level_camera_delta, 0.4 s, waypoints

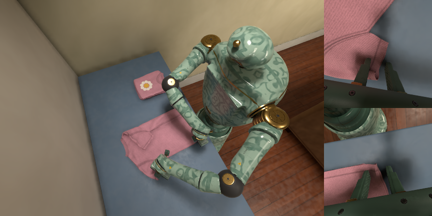R 210 956 264, 11 99 6, 44 0 -90, 35. L -29 956 68, -7 99 -12, 83 0 -55, 32. Base. Camera 971, -2 89 46, 100 2 0

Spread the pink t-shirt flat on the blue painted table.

R498501504500500499484 L496502501499500499487 B500500500
